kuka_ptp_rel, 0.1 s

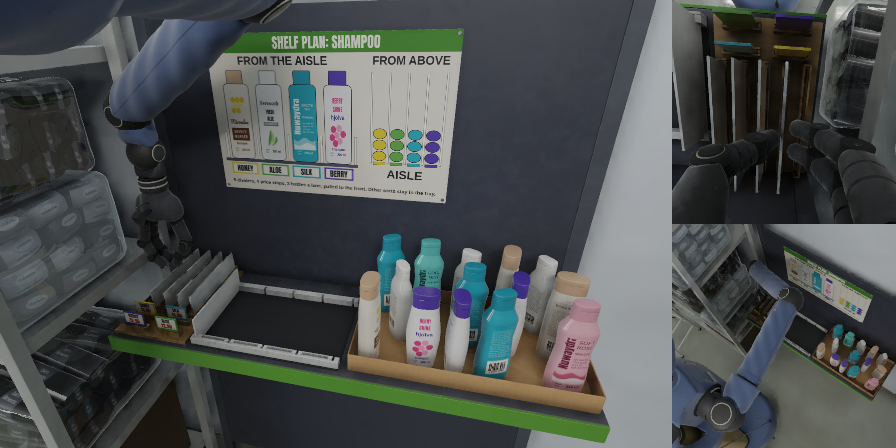R joints 94 -4 -122 76 -59 11 82, 778 187 103, 0 0 -100, 0 100 0, 10, tips 0 -17 176, 15 16 178, -15 16 178. Torso joints 910. Base. Camera 59 -416 605, 87 22 -45, 24 -97 -2

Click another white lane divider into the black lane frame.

PTP_REL {A1 -0.78, A2 -0.36, A3 -0.26, A4 -1.16, A5 -0.16, A6 0.24, A7 -0.16}
GRIP(10.2)
